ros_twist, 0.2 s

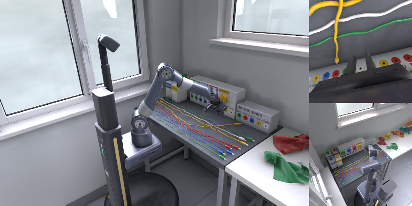R 571 -251 55, 50 3 -87, -5 100 0, 28. Base. Camera -569 -1115 812, 51 75 -42, 81 -58 -6

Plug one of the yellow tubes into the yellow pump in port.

twist: {linear: {x: -0.002, y: -0.103, z: 0.016}, angular: {x: -0.15, y: -0.15, z: -0.89}}
gripper: {position: 0.028}
cmd_vel: {linear: {x: 0.000, y: 0.000}, angular: {z: 0.00}}
